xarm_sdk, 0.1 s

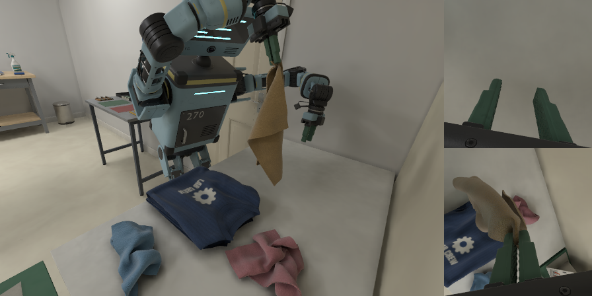R 522 -35 1332, 42 2 -91, 91 1 42, 5. L 494 310 997, 0 -13 -99, 0 99 -13, 39. Base. Camera 940 -558 1353, -70 57 -43, 62 79 4
right.set_servo_cartesian([522.3, -35.4, 1331.6, 154.9, -0.7, 90.8])
right.set_gripper_position(36)
left.set_servo_cartesian([493.9, 310.0, 996.9, -172.3, -0.3, -179.8])
left.set_gripper_position(304)
base.move(0.0, 0.0, 0.0)

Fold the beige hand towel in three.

right.set_servo_cartesian([522.7, -36.7, 1331.5, 154.9, -0.8, 90.6])
right.set_gripper_position(0)
left.set_servo_cartesian([494.2, 309.0, 997.2, -172.4, -0.3, -179.8])
base.move(4.7, 14.8, -0.5)
